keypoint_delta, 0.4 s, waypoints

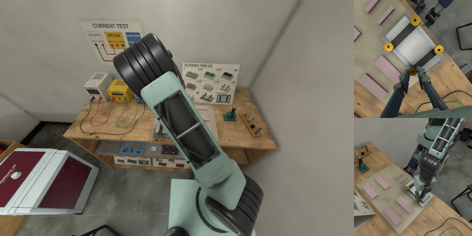R -101 616 494, -1 100 1, -51 1 -86, 24. Base. Camera 692, 0 78 63, 100 0 0

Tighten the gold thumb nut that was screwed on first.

R500499500493500492508500508 B500500500
